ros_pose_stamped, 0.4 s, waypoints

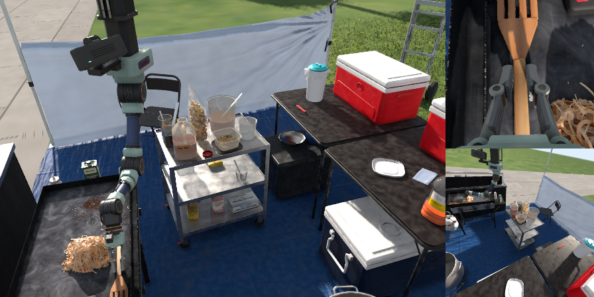R 608 199 866, 58 34 -74, 51 -86 0, 18. Base. Camera 1292 877 1978, -79 -26 -55, -30 95 -3
pose: {position: {x: 0.6077, y: 0.1992, z: 0.8661}, orientation: {x: -0.900, y: -0.245, z: -0.348, w: 0.095}}
gripper: {position: 0.0178}
base: {forward: 0.0000, left: 0.0000, turn_left: 0.000}

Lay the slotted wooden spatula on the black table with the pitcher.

pose: {position: {x: 0.5922, y: 0.2056, z: 0.9454}, orientation: {x: -0.898, y: -0.260, z: -0.343, w: 0.098}}
gripper: {position: 0.0002}
base: {forward: 0.0000, left: -0.0002, turn_left: 0.000}
